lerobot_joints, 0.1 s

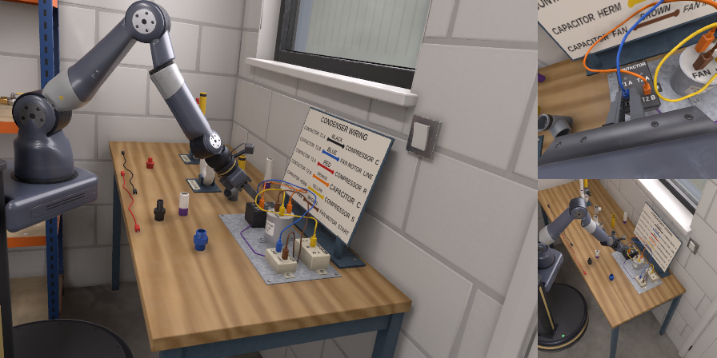R joints 66 50 95 125 18 -140, 343 -507 85, 50 -53 -69, -72 -69 0, 11. Torso joints 501. Base. Camera -786 -927 517, 90 31 -30, 36 -93 12
{"j1.pos": 66.2, "j2.pos": 50.3, "j3.pos": 95.2, "j4.pos": 125.0, "j5.pos": 17.7, "j6.pos": -140.4, "grip.pos": 10, "t1.pos": 500.6, "forward.pos": 0.0, "left.pos": 0.0, "turn_left.pos": 0.0}

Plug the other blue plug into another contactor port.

{"j1.pos": 65.8, "j2.pos": 50.6, "j3.pos": 94.5, "j4.pos": 120.0, "j5.pos": 15.4, "j6.pos": -135.0, "grip.pos": 0, "t1.pos": 499.3, "forward.pos": -0.2, "left.pos": -0.1, "turn_left.pos": 0.0}
